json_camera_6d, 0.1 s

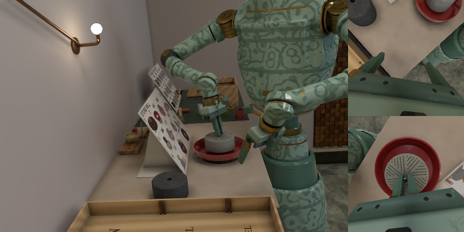R 189 67 1392, 25 96 15, -68 28 -68, 11. L 262 123 1075, -17 73 66, 85 -23 47, 110. Base. Camera 603, -10 -95 -30
{"right": {"position": [0.189, 0.067, 1.392], "rotation": [0.691, -0.070, -0.719, -0.677, 0.284, -0.679], "gripper": 0.011}, "left": {"position": [0.262, 0.123, 1.075], "rotation": [-0.496, -0.643, 0.583, 0.851, -0.229, 0.472], "gripper": 0.110}, "base": [0.000, 0.000, 0.000]}

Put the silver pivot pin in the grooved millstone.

{"right": {"position": [0.189, 0.081, 1.396], "rotation": [0.691, -0.069, -0.720, -0.678, 0.284, -0.678], "gripper": 0.000}, "left": {"position": [0.261, 0.125, 1.074], "rotation": [-0.497, -0.643, 0.582, 0.851, -0.231, 0.472], "gripper": 0.110}, "base": [0.000, 0.000, 0.001]}
